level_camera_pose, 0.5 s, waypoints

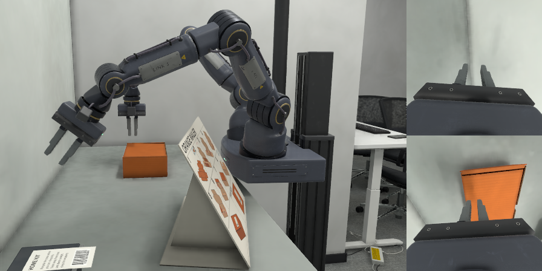R -293 280 1518, 0 100 -1, 99 0 13, 14. L -348 214 859, -61 79 -3, -79 -61 -3, 30. Base. Camera 422, 0 19 98, 100 -1 0
R427570630500600499599500513014 L413553465439579497421439497030 B500500500

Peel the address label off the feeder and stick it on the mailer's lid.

R428569629500600500599500513014 L415553464438579498421438498030 B425517522
